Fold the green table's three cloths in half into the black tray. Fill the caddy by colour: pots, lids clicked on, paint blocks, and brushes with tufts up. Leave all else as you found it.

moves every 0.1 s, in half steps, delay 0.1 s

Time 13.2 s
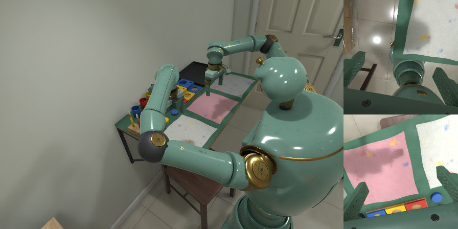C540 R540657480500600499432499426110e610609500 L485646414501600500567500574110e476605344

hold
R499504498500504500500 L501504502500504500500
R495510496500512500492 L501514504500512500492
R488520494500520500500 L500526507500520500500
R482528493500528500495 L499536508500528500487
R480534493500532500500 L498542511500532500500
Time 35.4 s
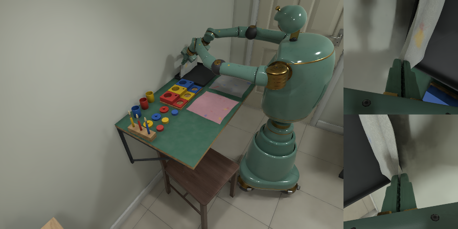C540 R531679646453581536436441549003e629635619 L501679607453581536564559451002e554646521

R517520487 L515522486
R521520484 L519522485
R521520484501500502500 L521518484
R522518483 L522518483501500502500
R523518485501500502500 L522518483
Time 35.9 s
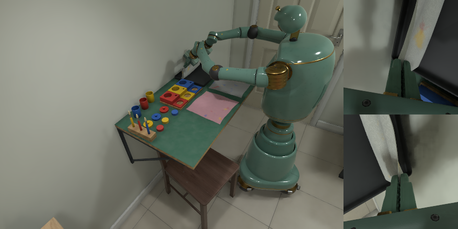C540 R536685643453580536436440549003e635637625 L505684603452580536564560451002e550653514

R523518485501500502500 L522520483
R521518484e518514517 L522518483501500502500
R521516484501500502500 L521518484
R521518484 L521520484e492510476
R522518483501500502500 L521520484
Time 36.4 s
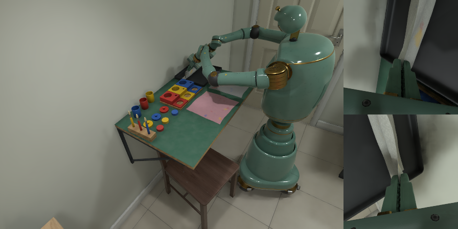C540 R542690639451579537437439548003e640639630 L511690599451579537563561452002e547658508

R522518483 L521518484501500502500
R521518484501500502500 L522518483
R521518484 L521520484
R522520486 L521520484501500502500
R522520486501500502500 L521520484
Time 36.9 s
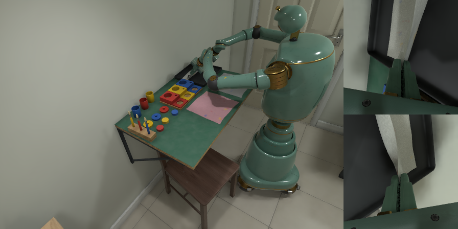C540 R547695634451578538438438547003e644641633 L517695595451578538562562452002e546662502

R521518484 L521520484
R521518484 L521518484501500502500
R521520484501500502500 L521520484
R521520484 L521518484
R519518485 L519518485501500502500
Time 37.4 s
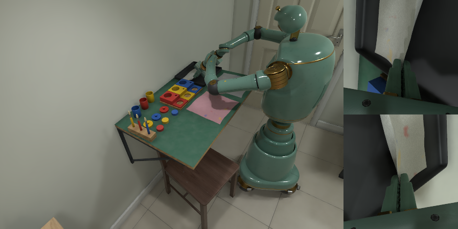C540 R553701630450577538438437547003e647644635 L522700590450577538561563453002e545666498

R517514487501500502500 L517516487
R513512490 L513512490
R510508493 L510508493
R505504496
L502500499
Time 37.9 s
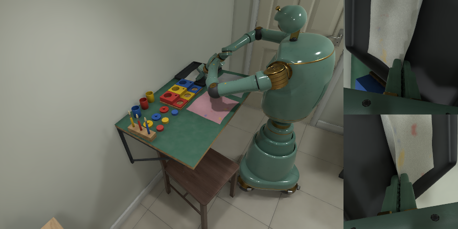C540 R556704627449577539439436546003e648645635 L526704588449577539561564453002e545668495

hold
R502498499
R502498499500500500515 L502498499500500500515
R503496500500500500508 L502496499500500500508
R501496502501500502511 L500496500501500502514
R500496500 L500496500
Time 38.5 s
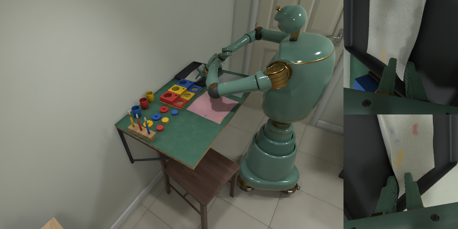C540 R556704627449577539439436546011e648645636 L526704588449577539561564453010e545668495

hold
hold
R502498499 L502498499
R506496495 L506496495
R513492490 L513492490500500500504
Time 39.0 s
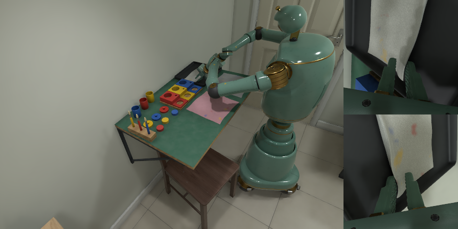C540 R556703627449576539439435546016e648645636 L526703588449576539561565454016e545668495

R519486485500500500504 L519486485
R524480482499500498503 L524480482
R524478482 L524478482499500498500
R522476483498500497500 L522478483498500497500
R523478485496500495500 L522478483496500495500
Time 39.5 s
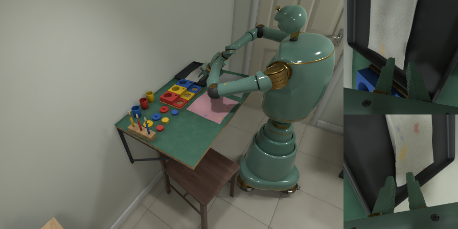C540 R562699623449577539439436547019e651642637 L531699584449577539561564453020e544667493

R522476483496500495503 L522476483495500494504
R522474483495500494500 L521474484495500494500
R521472484495500494503 L521472484495500494500
R519472485495500494500 L521472484494500492500
R519472485497502492500 L519472485494500492500
